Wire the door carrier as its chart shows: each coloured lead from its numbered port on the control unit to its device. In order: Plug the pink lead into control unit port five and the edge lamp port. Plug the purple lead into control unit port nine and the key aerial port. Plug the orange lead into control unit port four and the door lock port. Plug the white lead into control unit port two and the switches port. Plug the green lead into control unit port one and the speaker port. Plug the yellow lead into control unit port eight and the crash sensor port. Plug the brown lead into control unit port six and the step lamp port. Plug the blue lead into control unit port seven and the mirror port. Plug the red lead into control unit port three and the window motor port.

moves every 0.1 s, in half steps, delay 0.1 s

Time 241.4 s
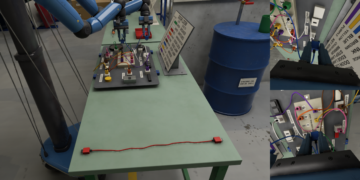C534 R476611569500600499400500494023e429570507 L518610582502588453600500505023e441571586

B493515496
B497508498
hold
hold
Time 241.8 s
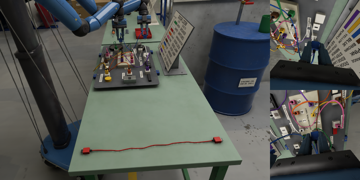C534 R474611574500600499400500495023e425570513 L516610586502588453600500504023e439571593

hold
hold
hold
hold
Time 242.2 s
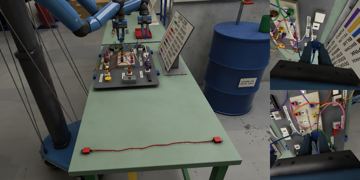C534 R474611573500600500400500495023e426570513 L516610585502588453600500504023e439571592

R498498501
hold
hold
R502504499503500500500 L500502497
